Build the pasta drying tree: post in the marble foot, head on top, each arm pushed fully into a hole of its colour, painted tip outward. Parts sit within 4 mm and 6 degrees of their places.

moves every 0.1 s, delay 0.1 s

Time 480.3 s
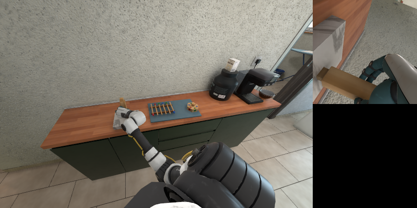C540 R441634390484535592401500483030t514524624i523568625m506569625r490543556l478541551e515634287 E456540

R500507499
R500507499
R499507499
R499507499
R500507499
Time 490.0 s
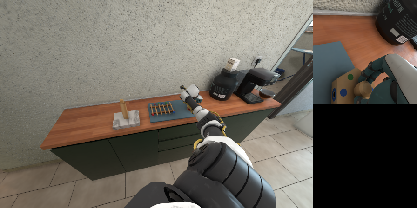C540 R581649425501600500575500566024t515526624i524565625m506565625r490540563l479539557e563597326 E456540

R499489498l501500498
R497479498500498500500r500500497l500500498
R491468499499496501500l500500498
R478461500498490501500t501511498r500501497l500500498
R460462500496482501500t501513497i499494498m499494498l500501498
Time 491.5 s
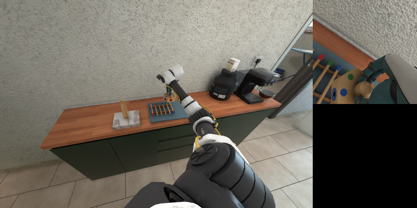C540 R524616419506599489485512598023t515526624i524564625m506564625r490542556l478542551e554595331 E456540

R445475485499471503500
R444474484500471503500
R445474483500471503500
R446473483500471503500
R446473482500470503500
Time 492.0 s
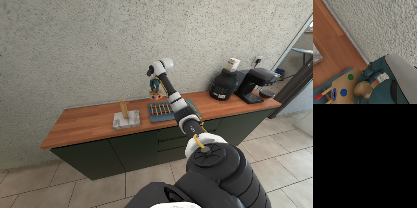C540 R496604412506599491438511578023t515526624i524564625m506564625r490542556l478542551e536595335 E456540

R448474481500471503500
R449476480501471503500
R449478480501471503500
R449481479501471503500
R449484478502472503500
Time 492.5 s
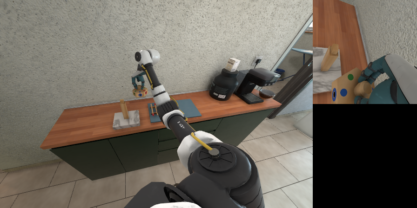C540 R469593404505600495407507537023t515526624i524564625m506564625r490542556l478542551e514588338 E456540

R450488477502472504500
R455493478502475504500
R461499480502478503500
R467505481502481502500
R476509485502486502500
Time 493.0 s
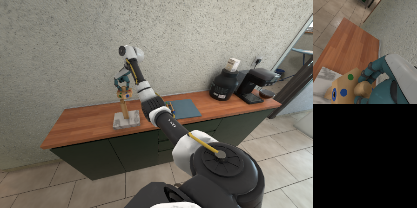C540 R446590394501600500400501493023t515526624i524564625m506564625r490542556l478542551e498580335 E456540

R488511491501493502500
R496509496
hold
R500498498500500500500
hold
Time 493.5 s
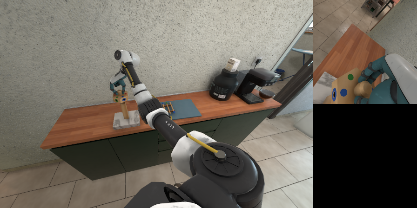C540 R441595392499600501401499483023t515526624i524564625m506564625r490542556l478542551e494581333 E456540

hold
R500498497
R501500497501500500500
R502502497
R502504498501500500500
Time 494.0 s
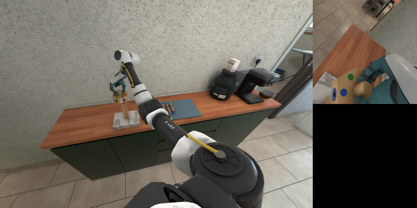C540 R441596391499600501401499483023t515526624i524564625m506564625r490542556l478542551e494582333 E456540

R501504498
R500504498501500500500
R500503498
R500504498
R500504498
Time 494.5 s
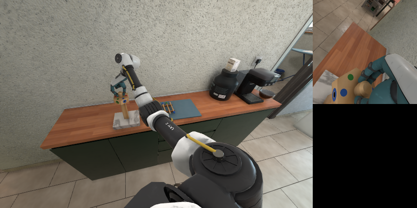C540 R442598391499600502401499483023t515526624i524564625m506564625r490542556l478542551e495584333 E456540

R500505498
R500506498
R500507498
R500508498
R500509498t500513497i499493498r499501500
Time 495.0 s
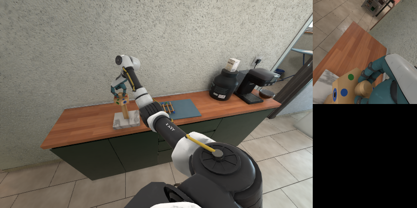C540 R441601392499600503401499483022t515527624i524564625m506564625r490542556l478542551e495585333 E456540

R500509499
R500509499
R500510498
R500510498
R500510498
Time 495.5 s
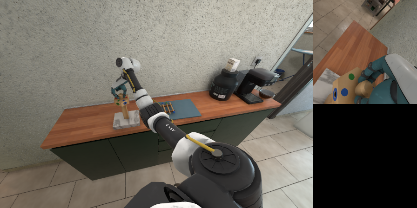C540 R441603392499600503401499483021t515527624i524563625m506564625r490543556l478542551e495587332 E456540

R500508498
hold
hold
R500503498
R500502498499500499500
R500500498
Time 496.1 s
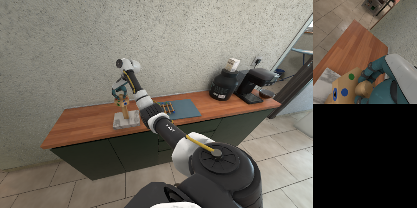C540 R441605392499600503401500483021t515527624i524563625m506564625r490543556l478542551e496587332 E456540

R500499498498500499500t500510498i499495499m500495499
R500499498t500503499i500498499m500498499
Rt500499500i500501500m500501500
Rt500497500i500503500m500503500
Rt500496500i500505500m500505500
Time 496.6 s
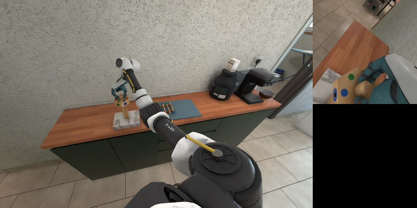C540 R441605392500600501401500483024t515525624i524564625m506565625r490543556l478542551e495586332 E456540

Rt500490500i500514500m500512500r500499502l501498502
Rt500489500i500515500m500510500r500498506l500499503
Rt500490500i500514500r500499504l501498506
Rt500498500i499509500r500499503l500499504
Rt500502500m501501501r500500502
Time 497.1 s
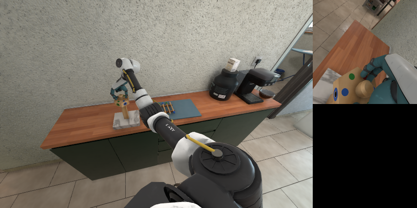C540 R441605392500600501401500483050t515513624i524580625m506576625r490541561l478540555e495586332 E456540

Rt500504500i500501500l500500502
Ri500502500r500499505l501500503
Rt501508499i500496500m500498499r500499503l501500502
Rt501513498i500493500m500495499r500500499l501500498
Rt501514498i500491500m500494499r500500497
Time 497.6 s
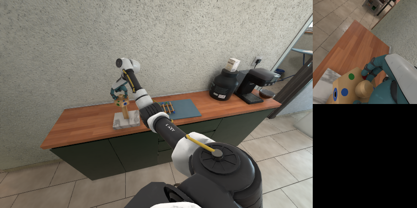C540 R441605392500600501401500483043t515520624i523582625m506575625r490540565l479539559e495586332 E456540

R500498498t499494501i501495501m500503501r500500501l500500501
R500495498m500505501r500500502l500500502
R500491498t499487501
R500482498t500495500r500500501l500500501
R499471498t500499500r500500501
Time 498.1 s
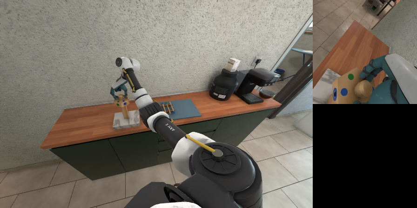C540 R441602391500600501401500483046t514516624i524576626m506577625r490540565l478539559e495585332 E456540

R500463498i500501499
R500461498
R501466498
R500476498
R500487498
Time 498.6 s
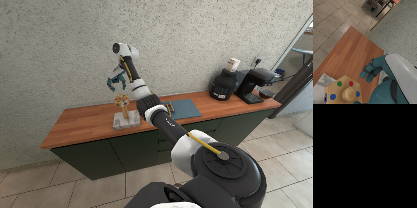C540 R441587392500600501401500483045t515516624i524577625m506577625r490540566l478539559e493576334 E456540

R500494498
hold
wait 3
R501498498
hold
hold
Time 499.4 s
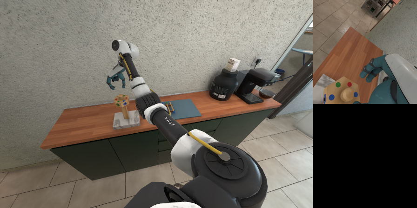C540 R442585392500600501401500483045t515516624i524577625m506577625r490540566l478539559e492574335 E456540

hold
B502498505
B506492519
B511484536
B513479547
B513480544
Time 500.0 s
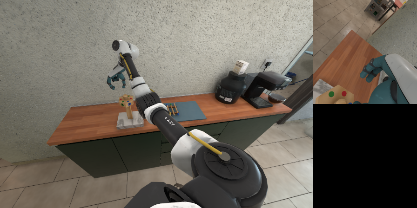C540 R442584392500600501401500483045t515516624i524577625m506577625r490540566l478539559e494574336 E456540

B509487530
R499497495
hold
hold
hold
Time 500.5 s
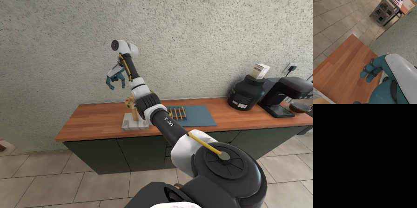C540 R441585390500600501401500483045t515516624i524577625m506577625r490540566l478539559e492575333 E456540

hold
hold
hold
hold
hold
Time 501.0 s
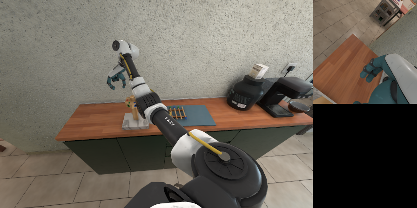C540 R442585392500600500401500483045t515516624i524577625m506577625r490540566l478539559e492574334 E456540

hold
R504500500t500505500i500496500m500496500
R509503505500501501500t500512500i500489500m500488500
R518508512500502501500t500512500i500489500
R526512518501503502500t500511500i500490500m500490500
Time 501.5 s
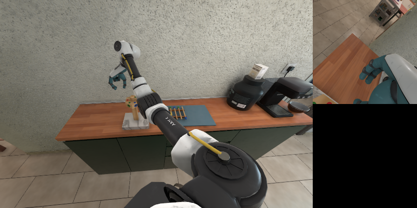C540 R444586393499600501401499484031t515523624i524570625m506570625r490540566l478539559e494575336 E456540

R536516522501504502500t501503499i499499500m500499499
R544519524501504502500t500502500i500497500m500497500
R550521522501504501500t500502499i499499500m500498500
R552523518501503500500t501508498i499496499m500495499r500500498l501500498
R552526513500503499500t500501500i499500500m500499500r500500501l501500500
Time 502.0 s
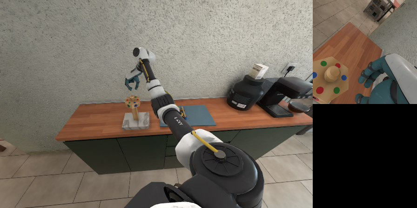C540 R464596405497600502400497491017t515531624i524564625m506563625r490540566l478539559e508579339 E456540

R550530507t500504499i500498499m500498499r500500499l501500499
R547535502499501499500t500497501i501501501m500500501r500500501l500500501
R545540498499501499500t500504499i500498500m500498499r500500499l500500499
R541542495t501508497i500496499m500496498r500500497l500500497
R540544492499501499500t500497501i500499500m500502500r500500501l500500501
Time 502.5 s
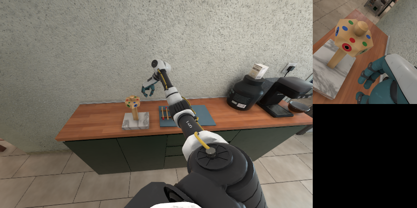C540 R488614408499600501400499493011t515535623i523562625m506560624r490540565l479539558e529588339 E456540

R539544490i500501501
R537541490500502500500m500504502r500500502l500500502
R533535491l500500501
R529530492500501500500
R523527493500501499500
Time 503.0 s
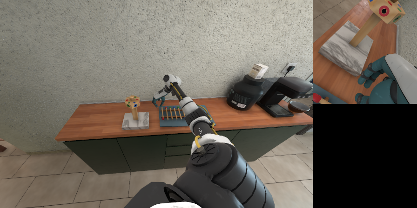C540 R507636404499600500400499495016t515531624i523562626m506562625r490540566l478539559e550596332 E456540

R518526493
R511520495
R505513496
R501506498
hold
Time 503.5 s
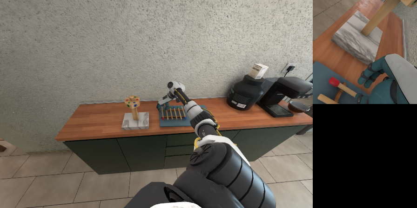C540 R514647403500600500400500496016t515531624i523562626m506563625r490540566l478539560e556598329 E456540

hold
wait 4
R499497499
hold
hold
hold
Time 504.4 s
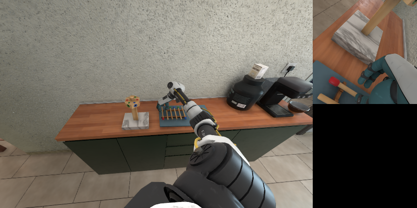C540 R513647403500600500400500496016t515531624i523562626m506563625r490540566l478539560e555598329 E456540

R500502498
R500508499500501500500
R500514499
R500517499
R500515499
R500511498t500505500i500494500m500495500
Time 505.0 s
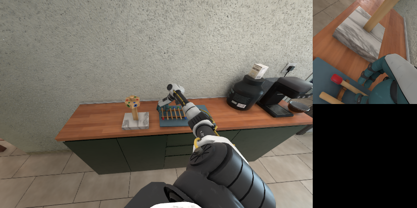C540 R514652403500600500400500497016t515531624i523562626m506563625r490540566l478539560e553600329 E456540

R500504498
R500501498t500505500i500494500m500495500
Rt500504500i500494500m500495500
Rt500499500i500499499m500495500
R500499498t500504499i500496499m500498499
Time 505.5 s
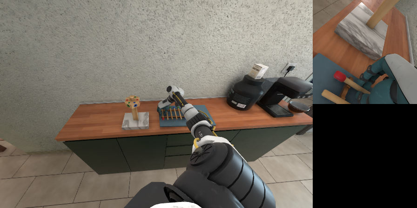C540 R514656403500600500400500497007t515535625i524556627m507557626r490540566l478539560e551601329 E456540

Rt501511496i499494497m499497497r500501498l501500498
Rt501518493i498492497m499495496r500500497
Rt502519493i498491496m499493496l501500497
R500497498t502517494r500500497
R499493498r500500497l501500497
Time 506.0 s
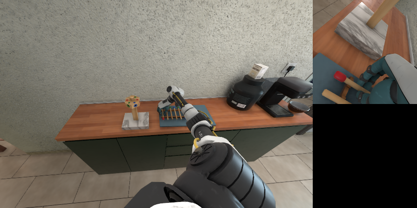C540 R514656403500600500400500497005t515536624i524556626m506556625r490540563l479539558e551601329 E456540

R499487499
R496476500500502500500r500500497l500500498
R489468503499504500500l500500498
R474466509498510500500
R459469514498515500500r500501498l500501498
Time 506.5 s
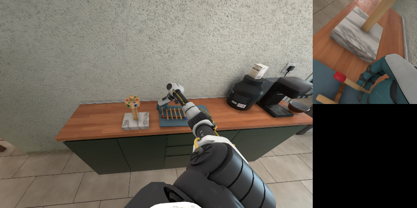C540 R512648404500600500400500500005t515536624i524556625m506556625r490540559l479539554e553599329 E456540

R449471517498519500500
R447472517497519500500
R447472518498520500500r500501499l500501499
R448471518499521500500
R448471517500523500500
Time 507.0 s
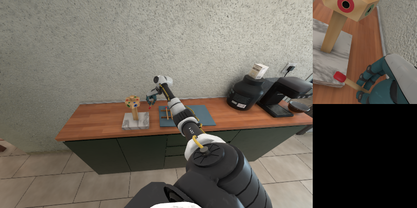C540 R488634413499600495405501530005t515536624i524556625m506556625r490541557l479541552e532598334 E456540

R447472514500523499500r499501499l500501499
R445475508500523499500
R443476502500523499500
R443480495501522498500
R443483487501521498500
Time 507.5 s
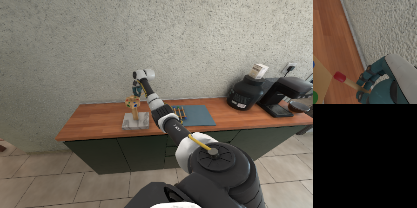C540 R461622419497600494424502565005t515536624i524556625m506556625r490542556l478542551e506591334 E456540

R443486479501521498500
R445487472501521499500
R450489465501521498500
R455490460501522498500
R465492456502522497500
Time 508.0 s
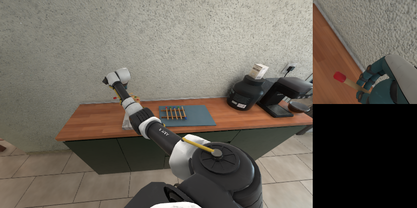C540 R433615409498600495453503588005t515536624i524556625m506556625r490542556l478542551e484589323 E456540

R476493455502522497500
R488493459502521498500
R496493467503518499500
R504494478502512500500
R508496487501507500500
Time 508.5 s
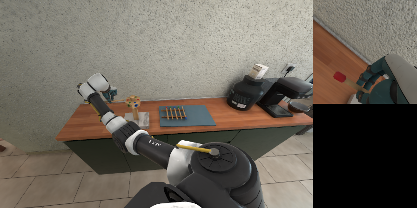C540 R422612390500600499488501599005t515536624i524556625m506556625r490542556l478542551e472594308 E456540

R509498495
R506498497i497490496m500493497r500501499
hold
R501498498
hold
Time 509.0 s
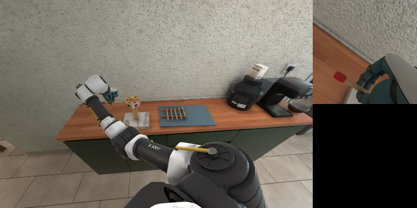C540 R425611387500600500494500600005t515536624i523556625m506556625r490543556l478542551e472597305 E456540

hold
hold
hold
R501499499
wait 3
R503498498500501500500
